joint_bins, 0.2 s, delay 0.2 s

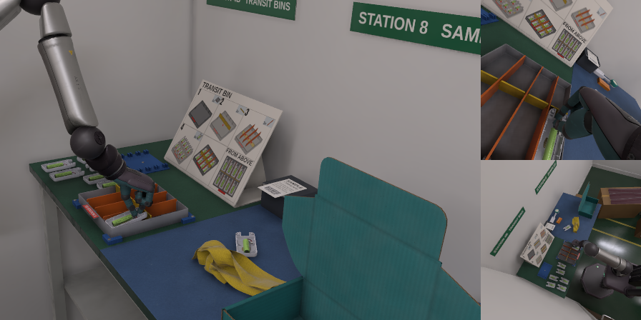R joints -6 62 -30 111 -38 -38 48, 523 -129 47, 2 1 -100, 99 -14 1, 0, tips 15 38 124, 17 51 125, 6 45 64, -10 42 57, -22 42 52. Torso joints 832. Base. Camera 36 -1185 651, 56 74 -37, 81 -59 5

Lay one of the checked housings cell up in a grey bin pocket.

129 139 129 133 151 98 114 0 128 128 128 128 128 128 128 128 128 128 128 128 128 128 128 128 128 128 128
